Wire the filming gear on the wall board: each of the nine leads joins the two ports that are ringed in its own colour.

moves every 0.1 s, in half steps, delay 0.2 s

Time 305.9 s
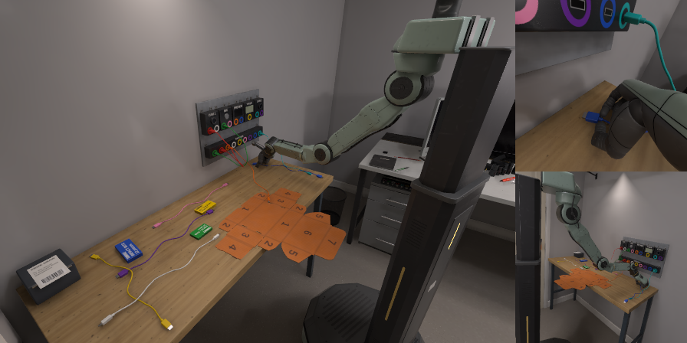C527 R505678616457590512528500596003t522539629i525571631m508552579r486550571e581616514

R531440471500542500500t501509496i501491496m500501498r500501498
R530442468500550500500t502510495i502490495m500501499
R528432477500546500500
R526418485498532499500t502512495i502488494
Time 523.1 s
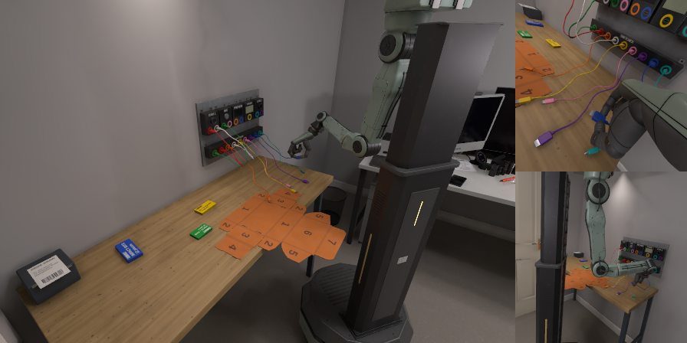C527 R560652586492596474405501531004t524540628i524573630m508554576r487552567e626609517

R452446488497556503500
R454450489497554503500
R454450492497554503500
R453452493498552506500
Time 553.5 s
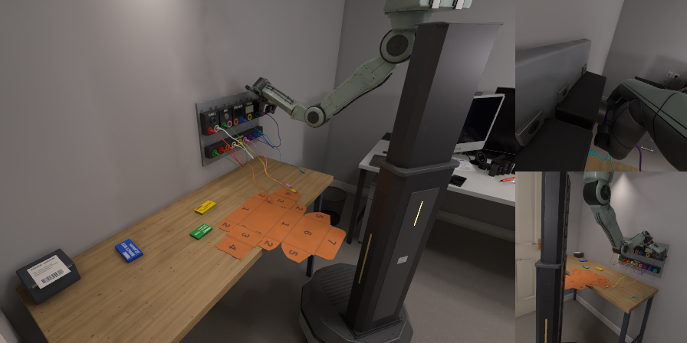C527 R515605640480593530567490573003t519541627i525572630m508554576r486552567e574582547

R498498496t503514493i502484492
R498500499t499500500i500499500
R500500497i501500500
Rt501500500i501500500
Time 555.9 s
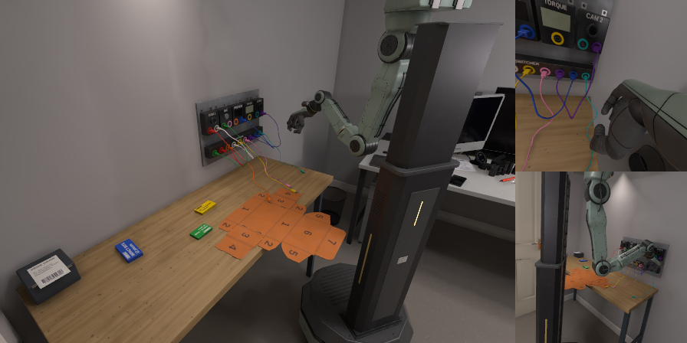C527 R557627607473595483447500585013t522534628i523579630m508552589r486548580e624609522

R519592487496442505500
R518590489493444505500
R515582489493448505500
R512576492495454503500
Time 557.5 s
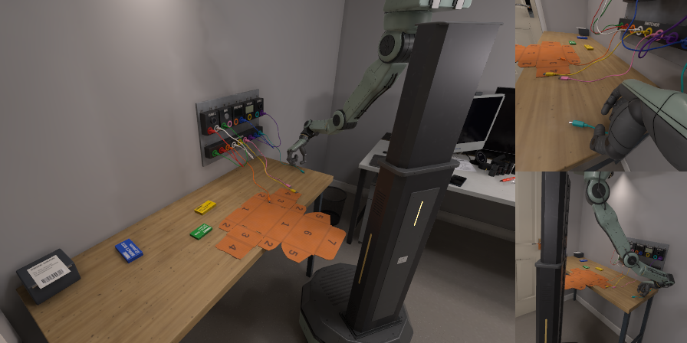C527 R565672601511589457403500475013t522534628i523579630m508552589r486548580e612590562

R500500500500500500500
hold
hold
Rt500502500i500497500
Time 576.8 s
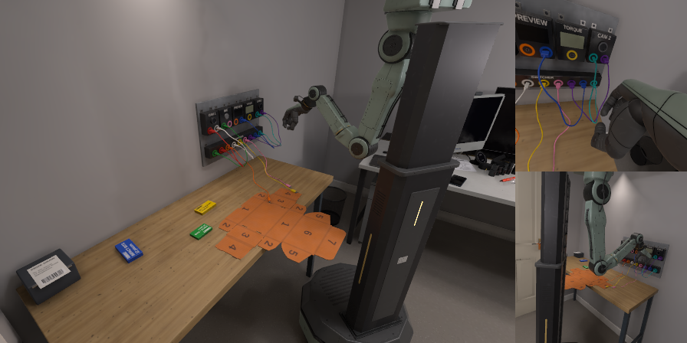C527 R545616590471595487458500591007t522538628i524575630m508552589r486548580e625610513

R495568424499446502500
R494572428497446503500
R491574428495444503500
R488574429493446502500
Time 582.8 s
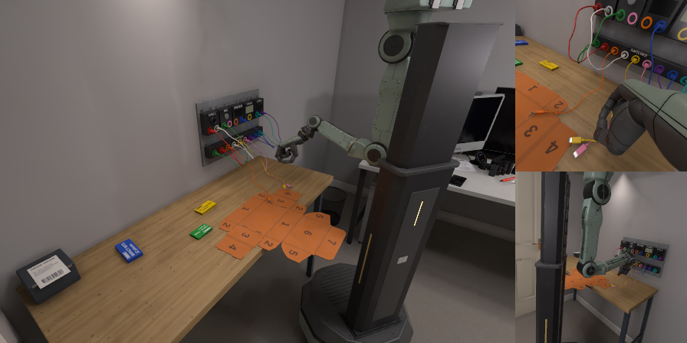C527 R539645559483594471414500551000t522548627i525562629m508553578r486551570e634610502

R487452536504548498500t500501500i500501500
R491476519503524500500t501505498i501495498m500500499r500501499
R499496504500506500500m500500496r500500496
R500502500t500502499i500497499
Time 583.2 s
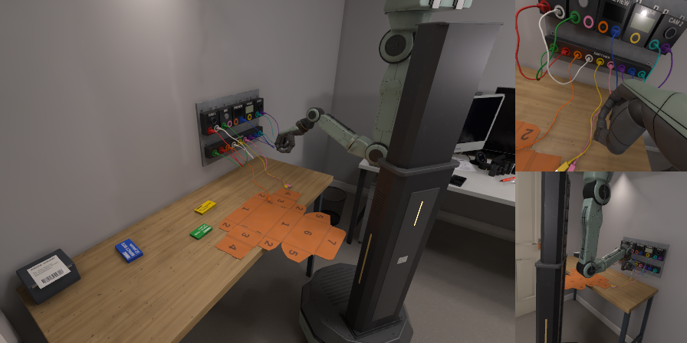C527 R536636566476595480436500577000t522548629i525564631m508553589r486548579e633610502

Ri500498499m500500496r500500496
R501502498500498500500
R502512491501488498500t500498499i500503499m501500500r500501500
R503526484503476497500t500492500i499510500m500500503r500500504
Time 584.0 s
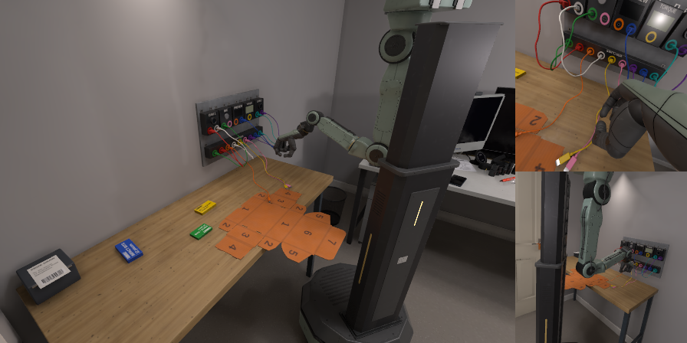C527 R538644561484596477418500558006t522538628i524575631m508552587r486548579e634610502

R506554466505452497500i500501500
R505552467507452498500
R505552473506454500500
R504550480506458500500
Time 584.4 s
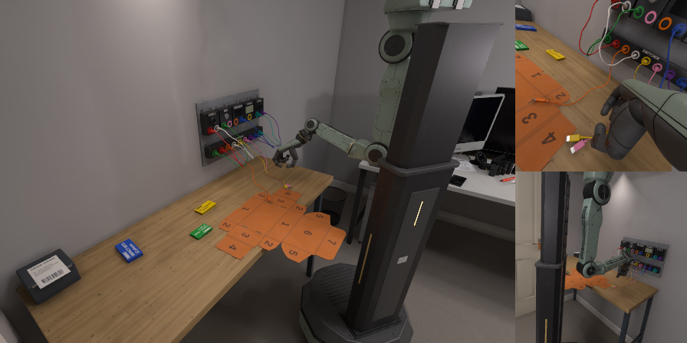C527 R539656553495597478403500524009t522537628i523577631m508552589r486549580e633610502

R502546489506462500500
R498542496504466501500
R498536499503472500500
R500528500503478500500
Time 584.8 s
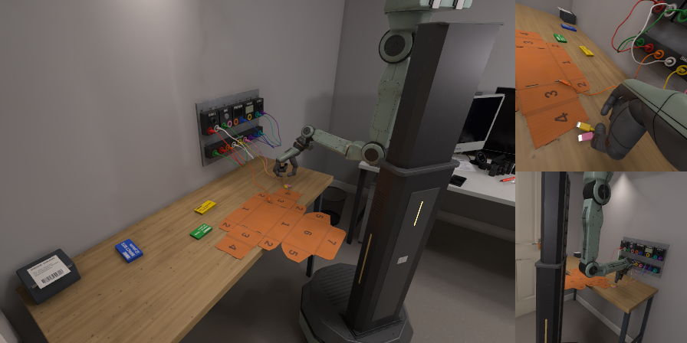C527 R540667550501598481400500494009t522536628i524577631m508552589r486549580e629610506

R500516500
R500504500500498500500
hold
hold
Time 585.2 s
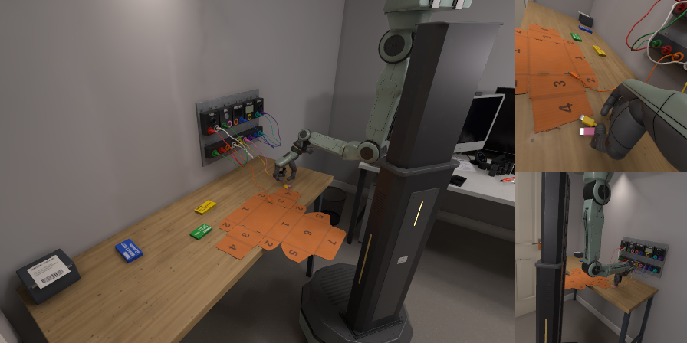C527 R540671550503598483401500484009t522536628i524577631m508552589r486549580e627610508

R503506481500500500500
R506514460500498500500
R509520453
R508524457500498500500
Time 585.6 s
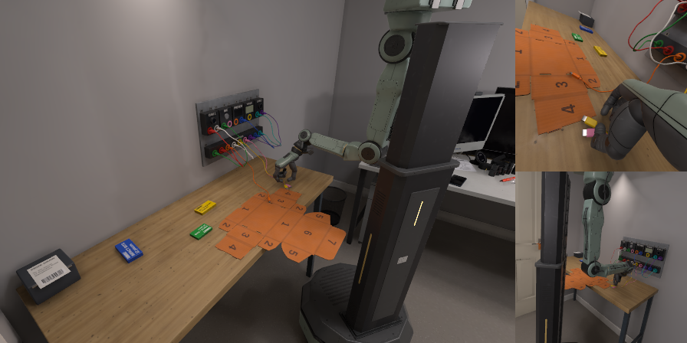C527 R540672546503598483401500483009t522536628i524577631m508552589r486549580e629610506

R504526474
R501526493
R499516502
hold
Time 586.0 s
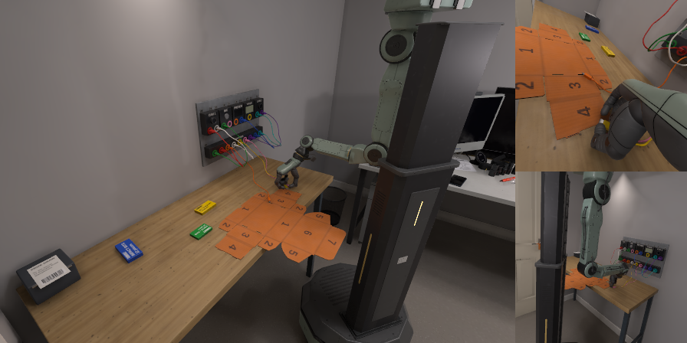C527 R542678540503598483402500482009t522536628i524577631m508552589r486549580e632610504

hold
Rt500501500i499500501
Rt500505500i500497501
hold
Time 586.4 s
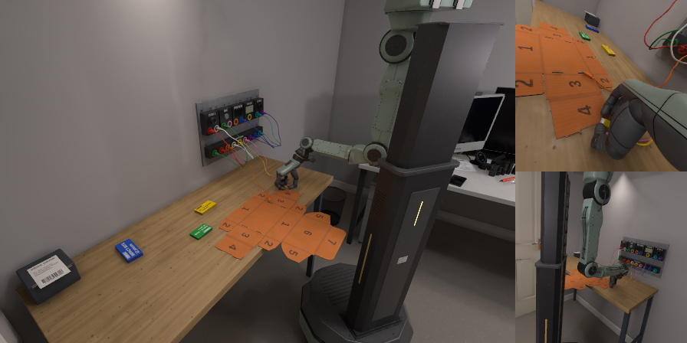C527 R541678540503598483402500482009t522537628i524576630m508552589r486549580e632610504

Ri500496500
Ri500496500
Rt500501500i500496500
Rt500502500i500496500
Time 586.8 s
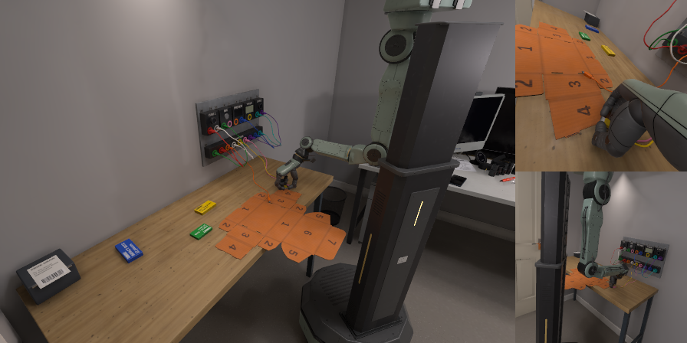C527 R541678540503598483402500482002t522541629i524573630m508552589r486549580e632610504

Rt500499500i500499500
Rt501503498i501497498m500500498r500500497
Rt501506496i501495497m500500496r500500496
Rt501507496i501494497
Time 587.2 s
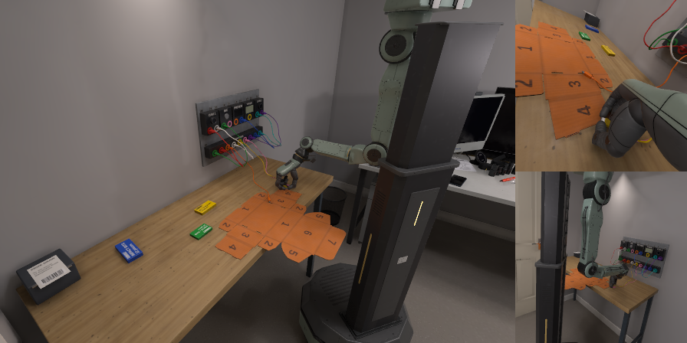C527 R541678540503598483402500482001t522541628i524570630m508552589r486549579e632610504

Rt501507497i501493497m500500496r500500497
Ri501494498m500500496r500500497
Ri501494498m500500496r500500497
Rt500506498i500497500m500500496r500501497
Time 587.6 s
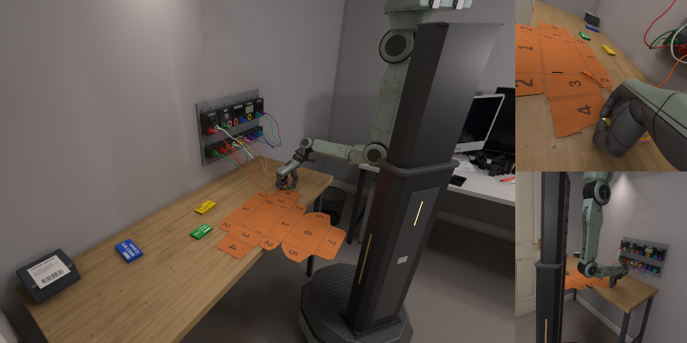C527 R542678540503598483402500482000t522543627i525567628m508553584r486549575e632610504

Rt500503499i500500501m500500496r500501497
Rt500504498i500499500r500501497
R501494496t501505498i500498500m500500497r500501497
R503486487t501506497i501496499m500501497r500501497
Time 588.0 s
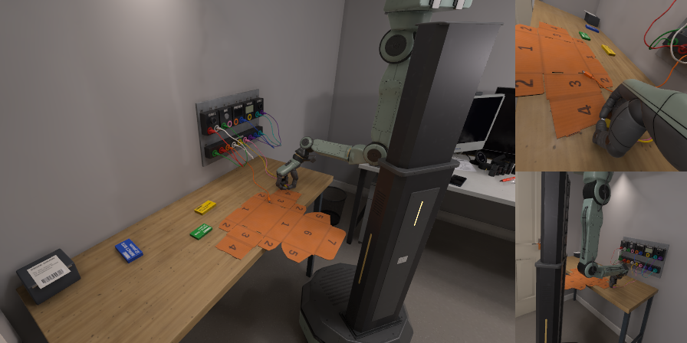C527 R542678540503598483402500482000t522543628i525567629m508553579r486550571e632610504

R504486477t501504498i500499500
R505494467t501502498r500501498
R507500461r500501499
R506500463t500504498i500498500r500501500
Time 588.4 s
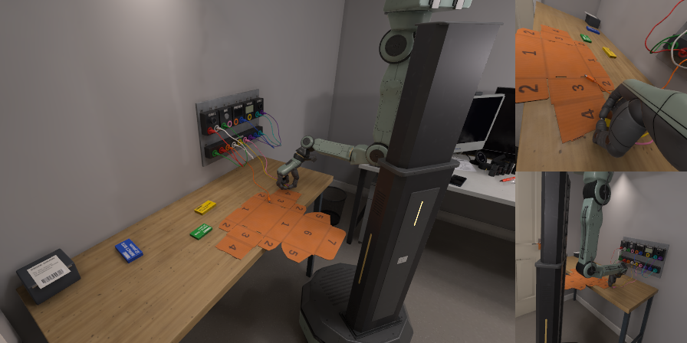C527 R542676535503598483402500483000t522544628i525567629m508554576r486551568e635610501

R506506468t500504499m500500501r500500501
R504512477
R503512487
hold
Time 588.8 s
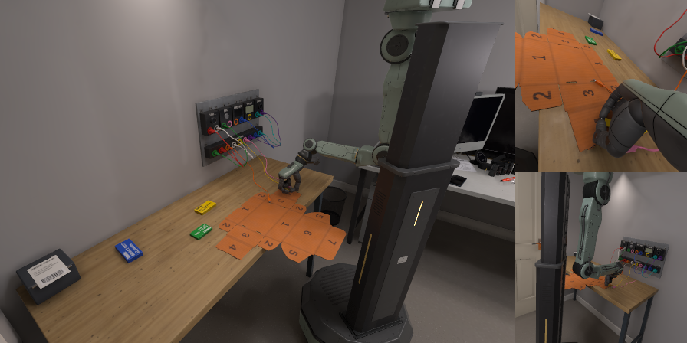C527 R544677528503598483402500482000t522544628i525567630m508554577r486551568e639610498

hold
R500500500
Rt501504498i501497499m500500499r500500499
Rt501505498
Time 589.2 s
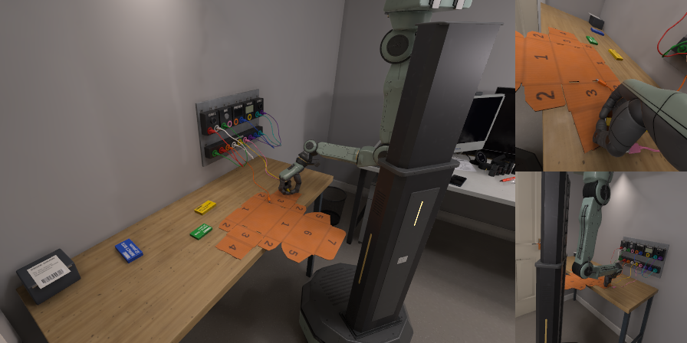C527 R544678528503598483402500482000t522544628i525567630m508554577r486551568e640610498

hold
Ri500498500
Ri500498500
Rt500502499i500497499
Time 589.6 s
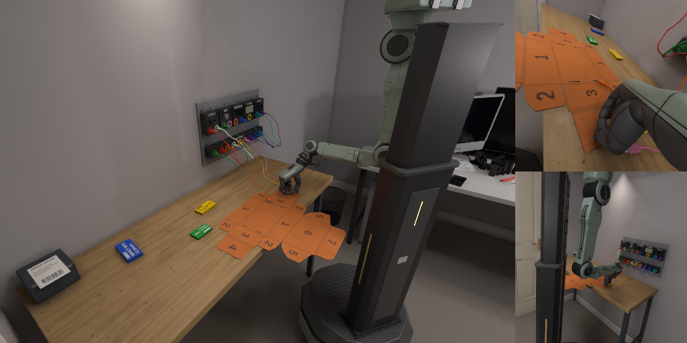C527 R544678528503598483402500482000t523548627i526565629m508554576r486551567e640610498

Rt499500502i499499502m500499514r500497512
Rt499502502i500498502
Rt499496501i499505501
Rt500493500i499508499m500500503
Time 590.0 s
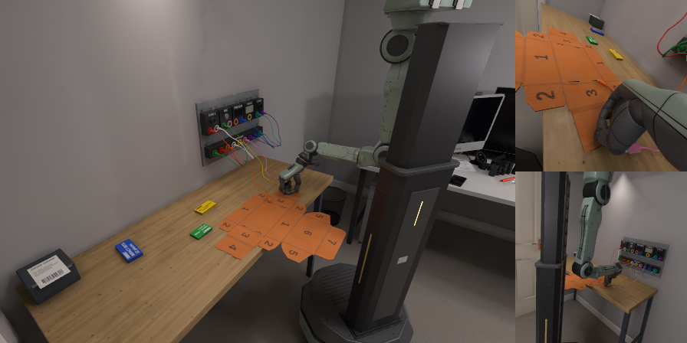C527 R544678528503598483402500482000t522548629i525564631m508552586r486548576e640610498

Rt500489500i498511499m500500501
Rt501489500i499511500
Rt500491500
Rt500493500
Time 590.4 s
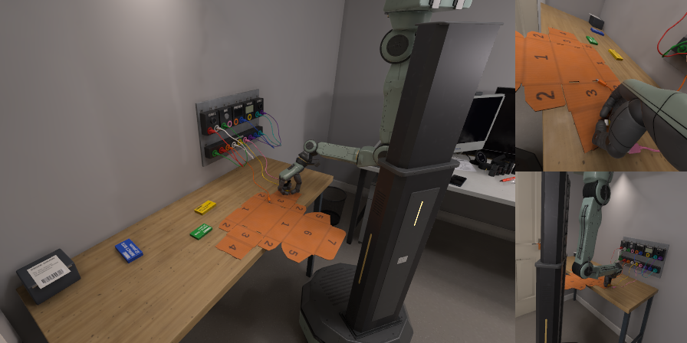C527 R544678528503598483402500482006t522538629i524575630m508552590r486548579e640610498

Rt500498500
hold
Rt500502500
Rt500501500
R500496503
R498484509
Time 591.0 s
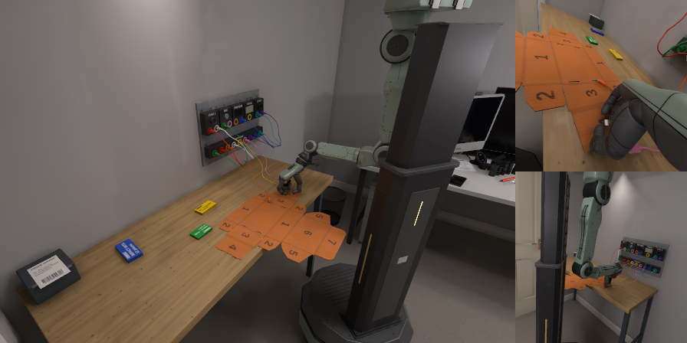C527 R544678528503598483402500482013t522533629i524579631m508552590r486548579e640610498

R496474520
R494478537
R492486549
R491492547
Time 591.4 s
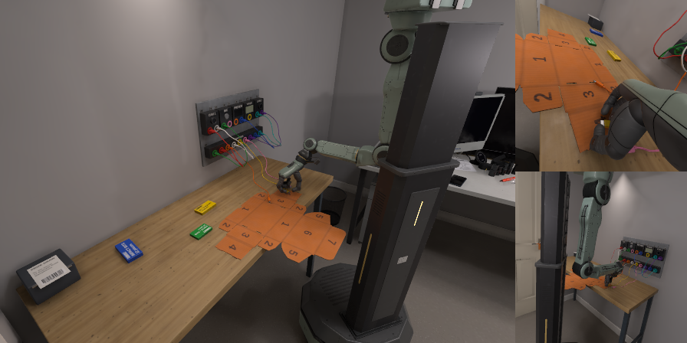C527 R543674531503598483402500483013t522534629i524579631m508552590r486548579e637610500

R493496539
R497498521
R500498506
hold
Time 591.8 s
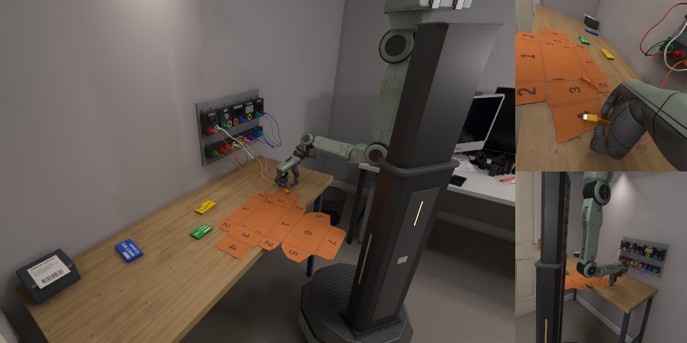C527 R541673541503598482402500482013t522534629i524579631m508552590r486548579e632610503

hold
R498502496500488500500
R495504490500476500500
R494504489500468500500
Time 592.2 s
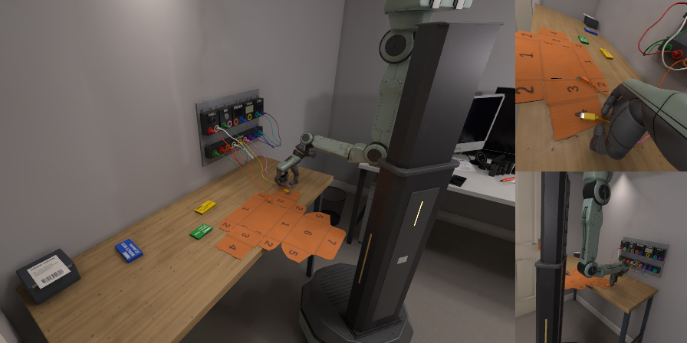C527 R542672541503598483402500481013t522534629i524579631m508552590r486548579e631610504

R493504486500464500500
R493504486500462500500
R493506486500464500500
R495512488500472500500
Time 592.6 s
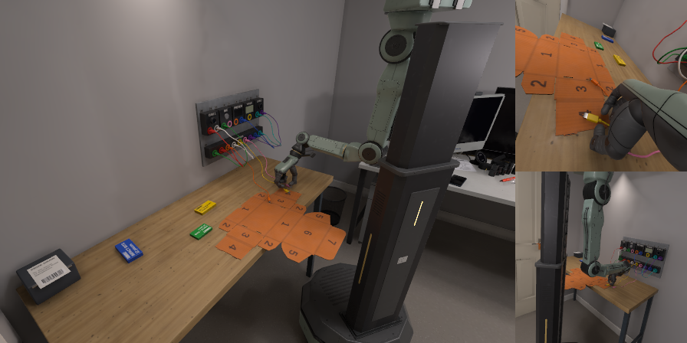C527 R540674538508599484410500457013t522534629i524579631m508552590r486548579e625610509

R497518492500480500500
R498524496
R500524500500498500500
R503514500
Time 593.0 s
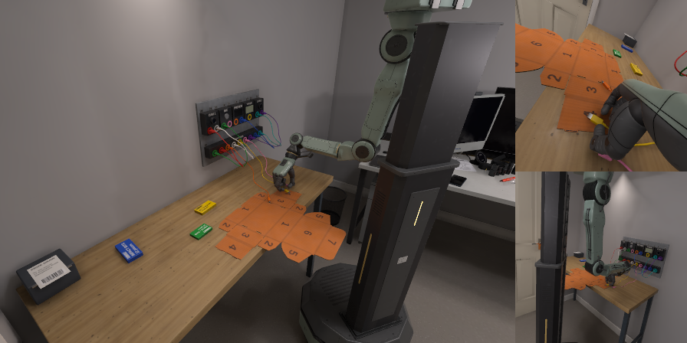C527 R540677536510599487420500440013t522534629i524579631m508552590r486548579e621610513

R503510500
R501510498498500499500i499500501
Rt499500501
hold
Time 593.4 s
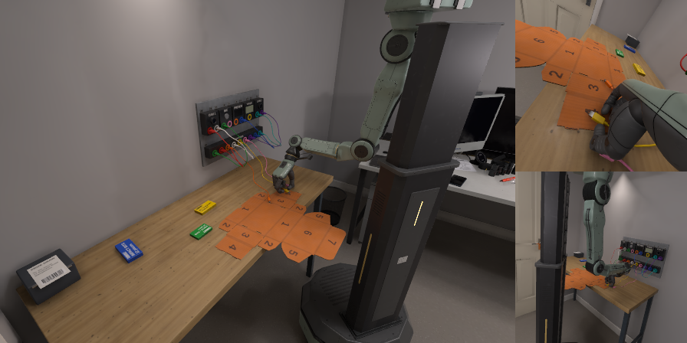C527 R539678536510599487420500440012t523534628i524579630m508552590r486548579e621609513

Rt500501501i500499501
Rt500504501i501496501
hold
R503510500i500496501
Ri500496501
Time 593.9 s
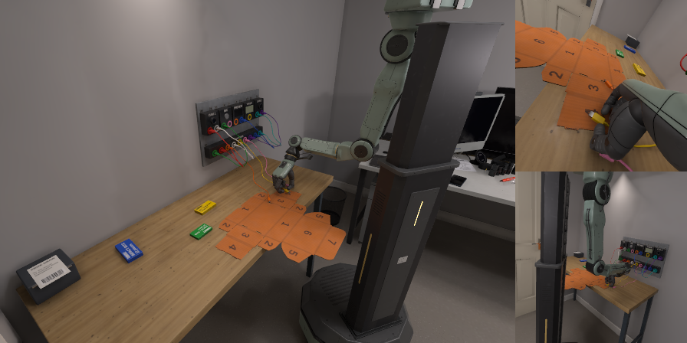C527 R539678536510599486420500440009t523536628i524576630m508552590r486548579e621609513

Rt499502501i500496501
Rt499502501i500495501
Rt499503500i500495500
R503510500t499500500i500495500
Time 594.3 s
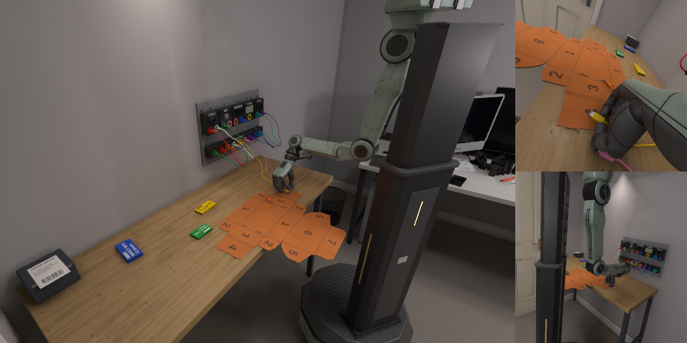C527 R539678536510599486420500440005t523538628i524572630m508552590r486548579e621609513

Rt501509496i502491495m500500498r500500499
Rt502520490i504481488m500499496r500500496
Rt504528484i506475482
Rm500500496r500500496
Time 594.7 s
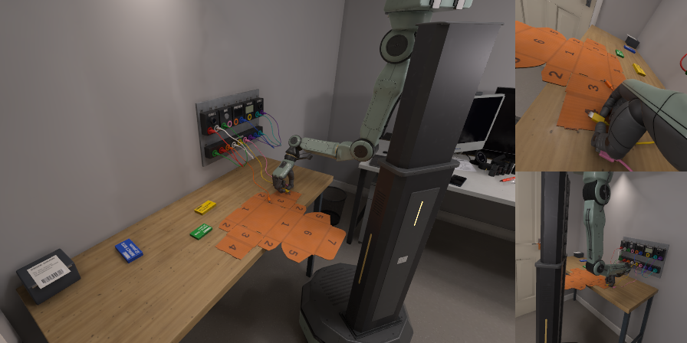C527 R539678536510598486420500440003t523539627i525570630m508552588r486548578e621609513

Rt504529484i506473482m500500496r500500497
Rt504529483m500500496r500500497
Rm500500496r500501497
hold
